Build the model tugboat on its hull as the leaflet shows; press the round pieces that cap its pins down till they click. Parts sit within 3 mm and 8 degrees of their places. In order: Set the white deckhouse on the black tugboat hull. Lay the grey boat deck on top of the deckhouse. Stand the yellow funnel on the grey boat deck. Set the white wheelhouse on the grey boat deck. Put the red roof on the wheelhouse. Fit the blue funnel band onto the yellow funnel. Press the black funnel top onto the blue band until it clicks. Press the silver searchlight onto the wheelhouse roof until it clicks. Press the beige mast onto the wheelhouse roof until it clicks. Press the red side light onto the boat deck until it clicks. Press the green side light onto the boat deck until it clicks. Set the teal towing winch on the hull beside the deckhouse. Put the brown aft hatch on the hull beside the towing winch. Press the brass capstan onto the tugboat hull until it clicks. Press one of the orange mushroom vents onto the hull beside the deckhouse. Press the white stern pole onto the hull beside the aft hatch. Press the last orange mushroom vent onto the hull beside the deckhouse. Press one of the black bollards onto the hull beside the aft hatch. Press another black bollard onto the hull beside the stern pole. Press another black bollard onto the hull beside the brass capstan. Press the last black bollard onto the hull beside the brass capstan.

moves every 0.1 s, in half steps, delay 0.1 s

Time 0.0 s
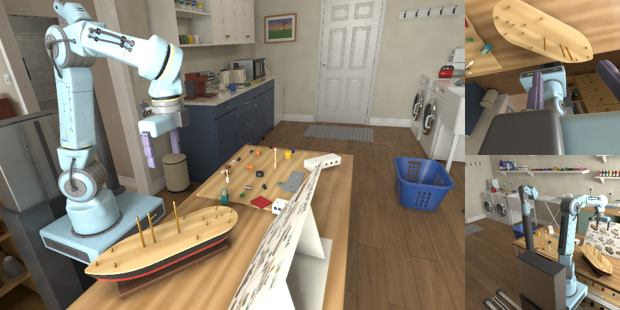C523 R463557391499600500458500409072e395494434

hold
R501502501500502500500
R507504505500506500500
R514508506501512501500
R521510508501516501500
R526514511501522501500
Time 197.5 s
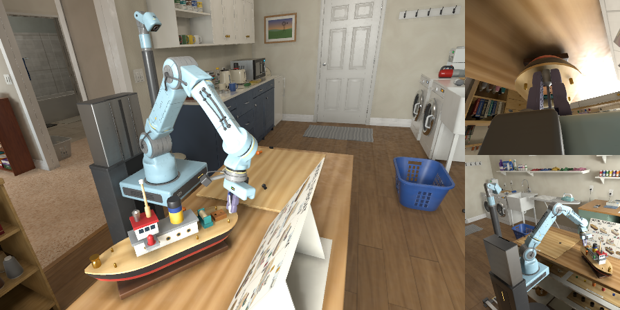C523 R491616416478597485558500419011e458518472

R500512500501500501500
R501504501500500500500
R501500501
R501496501
hold
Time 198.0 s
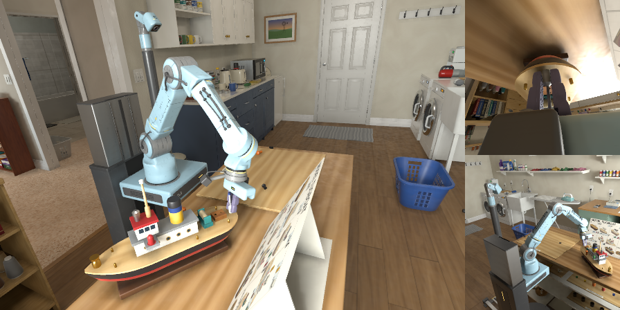C523 R491616416478596485558500419011e458517472

R501494501
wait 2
R501494501499500499510
hold
R503496500
hold
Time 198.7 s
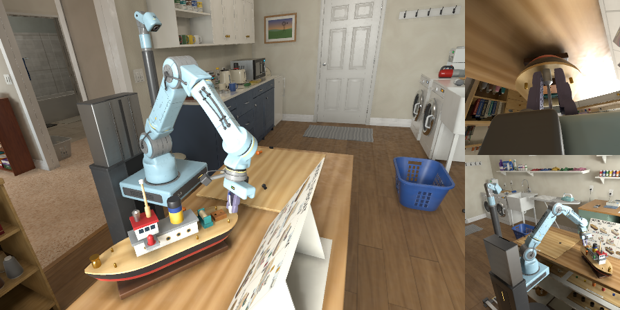C523 R491615416479597485558500419021e457517473

R500496500
R500486503
R501470504
R504456504
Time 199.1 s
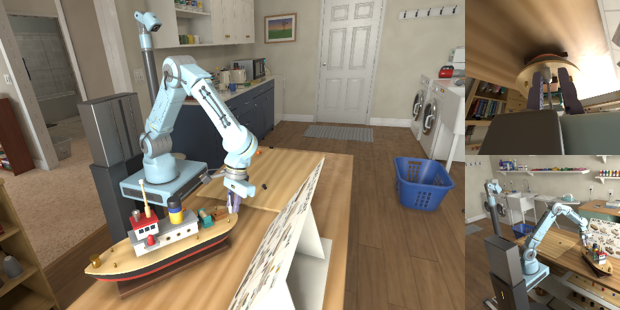C523 R491614417479597485558500419021e457516473

R507448505
R505444506
R507444517501498499500
R510450539503498497500
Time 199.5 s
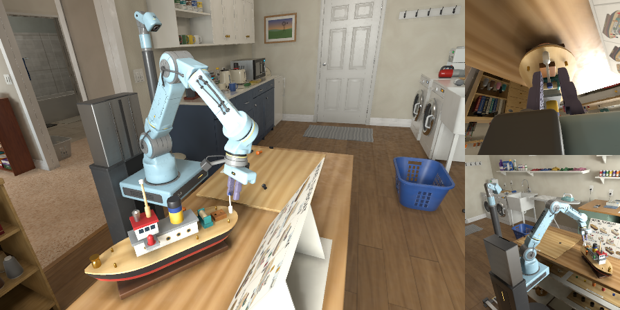C523 R492603418479597485558500419021e454513477

R516460566505498493500
R519472590509496489500
R521482605511494488500
R522492612511494488500
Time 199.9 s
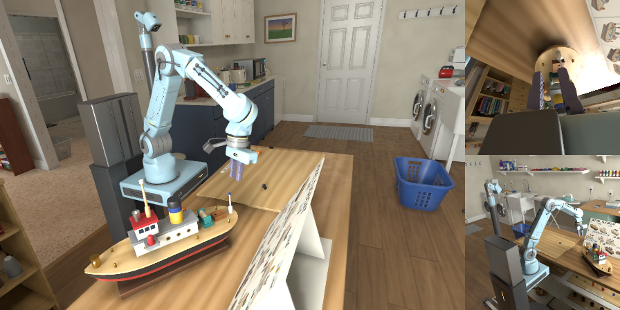C523 R495594431484598488560500420021e449506485

R520498613512496487500
R522500615512494487500
R522504615512494487518
R520508613512494487500
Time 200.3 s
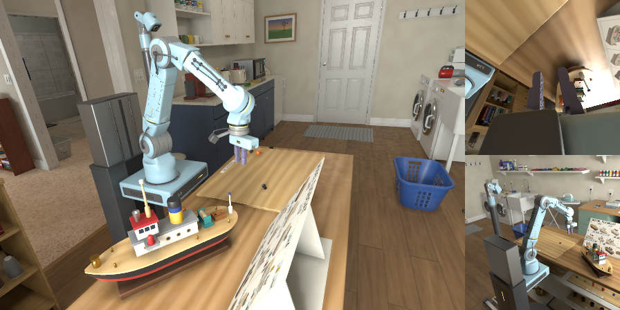C523 R500593455495600495563500423021e443500495

R519510612512496487500
R520512613511496488500
R522514612511494488500
R520516613512494487500
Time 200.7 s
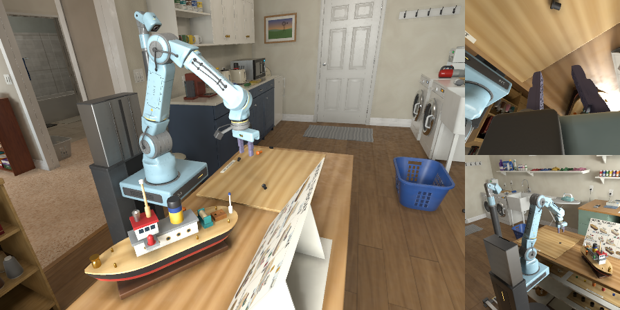C523 R505595480504600503566500425039e439498502

R519518612513494488500
R520522613513494488500
R522524612513496488500
R519526612513496488500
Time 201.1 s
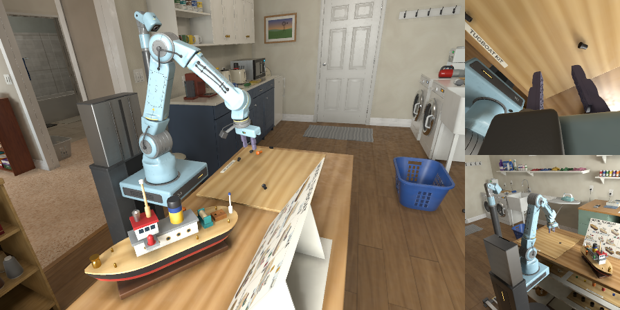C523 R509599505513598513569500428039e440497507

R519528612513494488500
R519530609511494488500
R519532609512496489500
R519536609513496488500
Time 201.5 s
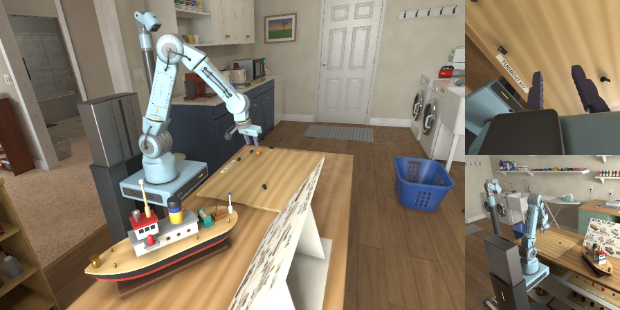C523 R514605529521595522572500431039e446499510

R521540605513496488500
R519544603512494489500
R518544596510494491500
R518544586510496491500
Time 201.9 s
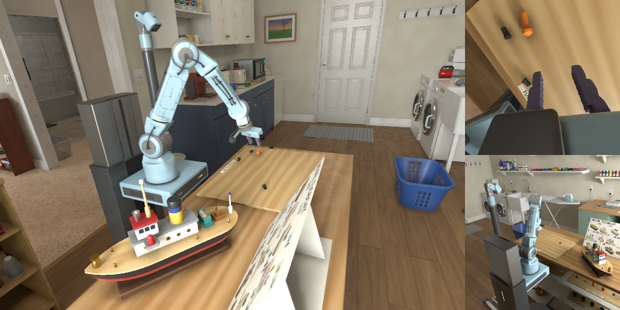C523 R518614552528591531575500434039e458504513

R514542570509498492500
R510540550506498495500
R508534533
R506526516501500499500
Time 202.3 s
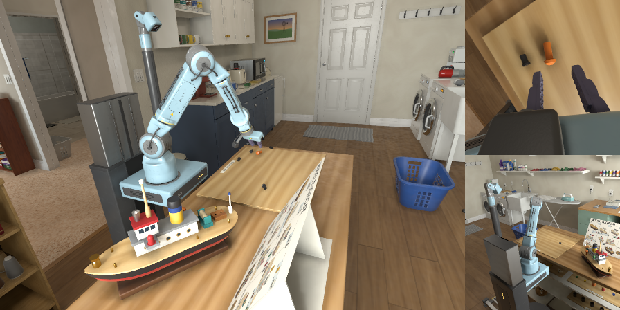C523 R521623567532587537576500435039e470512517

R504516504
hold
R500500500
hold
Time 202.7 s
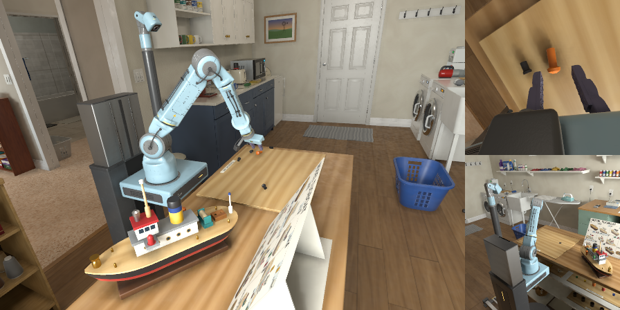C523 R522627569532587538576500435039e474515517

hold
R503508500
R506518500
R510528502503500500500
R511532503
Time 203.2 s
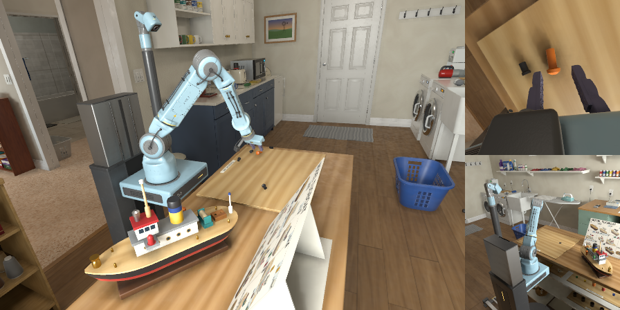C523 R522629569532587538576500435039e476516517

R510528502500500500500
R506520500
hold
R501502499
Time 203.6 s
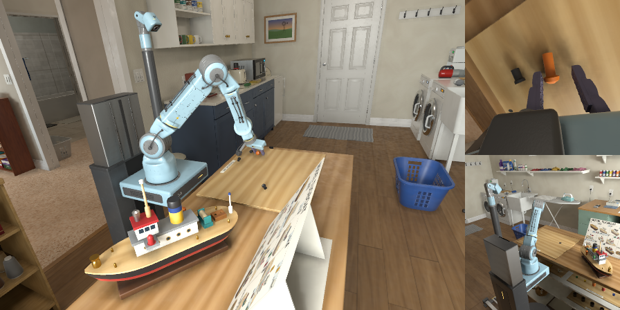C523 R524635570532587538576500436039e481521517

hold
R500500500500500500461
hold
hold
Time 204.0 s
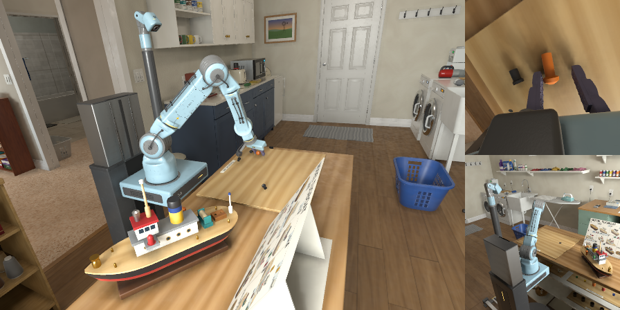C523 R524635570532587538576500435039e481521517

hold
hold
hold
hold
